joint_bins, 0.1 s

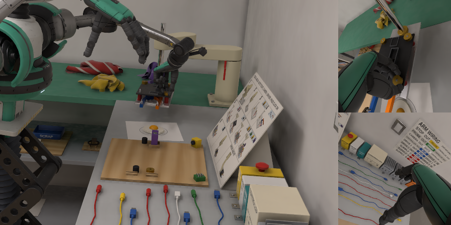R joints 12 99 35 94 98 -95 9, 393 -472 456, 0 0 -100, 100 0 0, 96, tips 15 -12 123, 21 106 124, 4 106 125, -13 107 122, -28 104 102. L joints 106 57 -112 85 -100 111 -29, 466 427 132, 0 0 -100, 60 -80 0, 18, tips 15 -29 125, 24 -63 125, 7 -63 126, -10 -40 66, -21 -39 59. Torso joints 292. Base. Camera 566 -1638 713, -4 95 -31, 99 7 8

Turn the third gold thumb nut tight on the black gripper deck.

128 128 128 128 128 128 128 255 128 128 128 128 128 128 128 128 128 128 128 128 128 128 128 128 128 128 128 128 128 128 3 129 120 124 127 133 127 127 133 126 128 128 128 128 128 127 128 128 128 128
